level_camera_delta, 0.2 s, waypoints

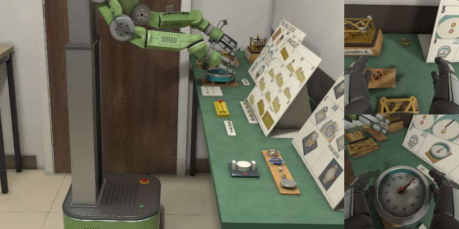R 229 517 2146, 50 55 67, 80 0 -60, 120, tips 18 -68 146, 18 68 147, -18 73 145, -18 -73 145. L 330 492 2457, 82 57 -4, -4 0 -100, 126, tips 18 79 144, 18 -79 144, -18 -79 144, -18 79 144. Base. Camera 587, 1 33 94, 100 -2 0

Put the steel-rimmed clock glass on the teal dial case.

R500503500500500500501t500500500i500501500m500452504r500548504 L500500501t500499500i500500500m500501500r500500500 B500500500
